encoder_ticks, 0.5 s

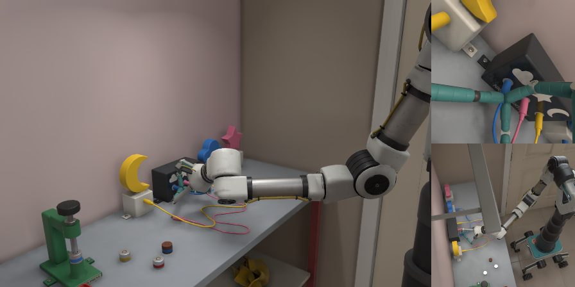R joints 19 1 -32 73 -40 -56 131, 732 -136 37, 80 -28 -54, -7 -93 37, 3, tips 0 -5 165, 7 4 164, -7 8 169. Torso joints 471. Base. Camera 36 719 520, 52 -81 -29, -85 -53 -2
2261,2064,1680,2880,1593,1414,3534,3,0,-5,165,7,4,164,-7,8,169,471,0,0,2048

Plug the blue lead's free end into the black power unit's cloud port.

2283,2061,1685,2850,1602,1426,3535,0,0,-1,164,7,4,164,1,0,163,471,0,0,2048
